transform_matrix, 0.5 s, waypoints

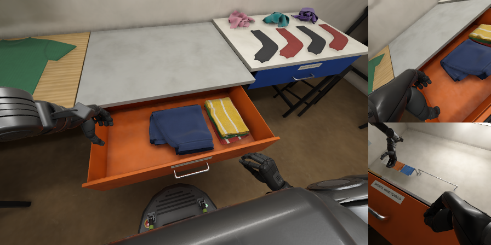R 207 -300 121, 74 40 -53, 52 15 84, 0, tips 14 39 124, 22 49 125, 4 51 125, -12 51 122, -27 53 110. L 375 167 264, -16 -9 -98, -97 19 14, 61, tips 15 -9 124, 21 -85 125, 4 -85 125, -12 -85 121, -28 -87 109. Base. Head -14 52. Camera 122 -19 653, 50 -15 -85, -24 -97 3
right matrix: -0.419 0.521 0.744 0.207 0.903 0.152 0.402 -0.300 0.096 0.840 -0.534 0.121; gripper: 0.000; thumb: 0.014 0.039 0.124; index: 0.022 0.049 0.125; middle: 0.004 0.051 0.125; ring: -0.012 0.051 0.122; little: -0.027 0.053 0.110
left matrix: -0.176 -0.970 -0.165 0.375 -0.977 0.193 -0.092 0.167 0.121 0.145 -0.982 0.264; gripper: 0.061; thumb: 0.015 -0.009 0.124; index: 0.021 -0.085 0.125; middle: 0.004 -0.085 0.125; ring: -0.012 -0.085 0.121; little: -0.028 -0.087 0.109
base: 0.000 0.000 0.000
head: -0.248 0.899

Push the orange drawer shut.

right matrix: -0.377 0.526 0.763 0.235 0.921 0.124 0.369 -0.300 0.100 0.842 -0.531 0.106; thumb: 0.014 0.043 0.123; index: 0.022 0.050 0.125; middle: 0.004 0.051 0.126; ring: -0.012 0.052 0.122
left matrix: -0.176 -0.970 -0.166 0.375 -0.977 0.193 -0.092 0.167 0.121 0.146 -0.982 0.264; gripper: 0.060; little: -0.027 -0.087 0.109
